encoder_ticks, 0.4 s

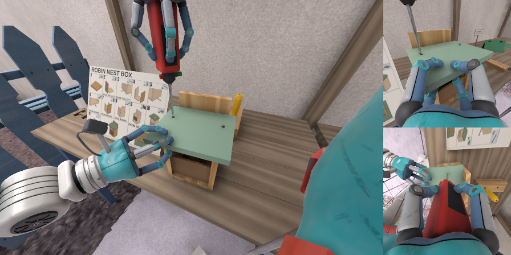R joints 75 61 -60 117 -84 96 3, 393 -217 1207, -2 1 -100, -37 -93 0, 35, tips 0 -25 122, 26 0 122, 0 24 122, -23 0 122. L joints 65 15 -107 78 -127 -36 -33, 334 -155 1046, -11 -99 -2, -71 7 70, 17, tips 0 17 121, 19 0 122, 0 -13 123, -13 0 122. Torso joints 642. Base. Head -42 38. Camera 141 -58 1249, 59 -53 -62, -67 -74 0
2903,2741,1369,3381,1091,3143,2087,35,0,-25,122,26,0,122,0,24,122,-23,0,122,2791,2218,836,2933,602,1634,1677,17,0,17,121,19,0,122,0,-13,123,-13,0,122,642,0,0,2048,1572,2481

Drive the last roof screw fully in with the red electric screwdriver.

2901,2741,1368,3382,1088,3141,2090,21,0,13,92,-23,0,73,0,-24,73,24,0,73,2789,2216,834,2927,601,1623,1682,2,0,-17,89,-27,0,69,0,32,65,30,0,67,642,0,0,2048,1572,2481
